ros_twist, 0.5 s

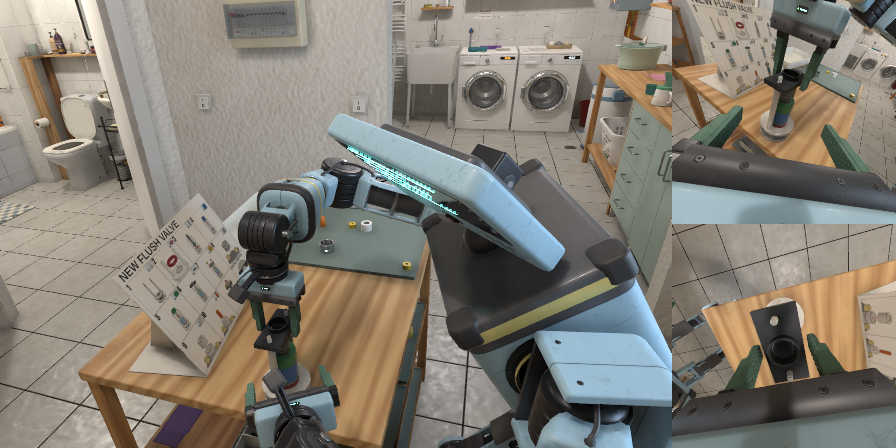R 506 -20 983, 0 1 -100, 97 -25 0, 63. L 468 114 978, 28 -91 -30, -95 -30 2, 110. Base. Camera 327 641 1553, 7 -88 -47, -100 -5 -6

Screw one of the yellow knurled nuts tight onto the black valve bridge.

right_twist: {linear: {x: -0.002, y: -0.007, z: 0.080}, angular: {x: -0.01, y: 0.01, z: 0.03}}
right_gripper: {position: 0.063}
left_twist: {linear: {x: 0.010, y: -0.036, z: -0.056}, angular: {x: 0.00, y: 0.00, z: 0.00}}
left_gripper: {position: 0.110}
cmd_vel: {linear: {x: 0.000, y: 0.000}, angular: {z: 0.000}}
